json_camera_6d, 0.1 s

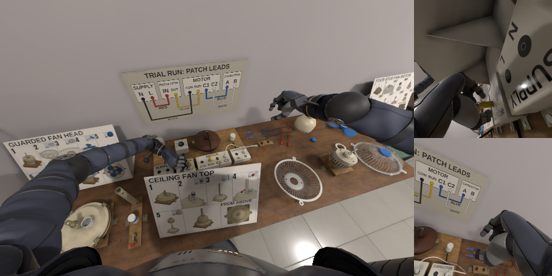R 251 -95 526, -26 36 89, 0 -93 38, 14, tips 15 26 125, 15 68 126, 7 43 74, -10 40 66, -21 39 60. L -109 135 730, 76 22 62, -41 -58 70, 15, tips 14 -26 124, 15 -68 125, 6 -44 70, -10 -40 63, -21 -38 58. Base. Head 0 50. Camera 714, 0 -64 -77
{"right": {"position": [0.251, -0.095, 0.526], "rotation": [-0.965, -0.098, -0.244, -0.001, -0.927, 0.376], "gripper": 0.014, "thumb": [0.015, 0.026, 0.125], "index": [0.015, 0.068, 0.126], "middle": [0.007, 0.043, 0.074], "ring": [-0.010, 0.040, 0.066], "little": [-0.021, 0.039, 0.060]}, "left": {"position": [-0.109, 0.135, 0.730], "rotation": [-0.511, 0.784, 0.353, -0.409, -0.582, 0.703], "gripper": 0.015, "thumb": [0.014, -0.026, 0.124], "index": [0.015, -0.068, 0.125], "middle": [0.006, -0.044, 0.070], "ring": [-0.010, -0.040, 0.063], "little": [-0.021, -0.038, 0.058]}, "base": [0.000, 0.000, 0.000], "head": [0.001, 0.871]}

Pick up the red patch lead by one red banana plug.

{"right": {"position": [0.250, -0.095, 0.525], "rotation": [-0.965, -0.098, -0.244, -0.001, -0.927, 0.375], "gripper": 0.014, "thumb": [0.015, 0.026, 0.125], "index": [0.015, 0.068, 0.126], "middle": [0.007, 0.043, 0.074], "ring": [-0.010, 0.040, 0.066], "little": [-0.021, 0.039, 0.059]}, "left": {"position": [-0.134, 0.142, 0.716], "rotation": [-0.511, 0.782, 0.357, -0.418, -0.589, 0.691], "gripper": 0.014, "thumb": [0.014, -0.026, 0.123], "index": [0.015, -0.067, 0.125], "middle": [0.006, -0.044, 0.072], "ring": [-0.010, -0.040, 0.065], "little": [-0.021, -0.039, 0.059]}, "base": [0.000, 0.000, 0.000], "head": [0.001, 0.870]}
